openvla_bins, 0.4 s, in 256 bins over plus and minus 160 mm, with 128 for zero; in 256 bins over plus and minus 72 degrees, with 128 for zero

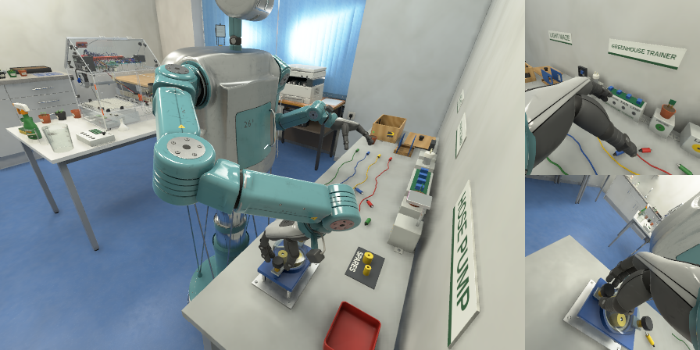R 38 202 587, -4 87 49, -81 -31 49, 32, tips 15 24 124, 24 71 125, 6 70 125. L 389 -125 1003, 31 91 -29, -94 23 -26, 96, tips 15 12 123, 21 -106 124, 4 -106 125. Base. Camera 575, 4 -87 -49

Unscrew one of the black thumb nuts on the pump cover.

127 128 128 125 200 169 86 128 128 128 128 128 128 128 128 128 128 128 128 128 128 128 255 128 128 128 128 128 128 128 128 128 128 128 128
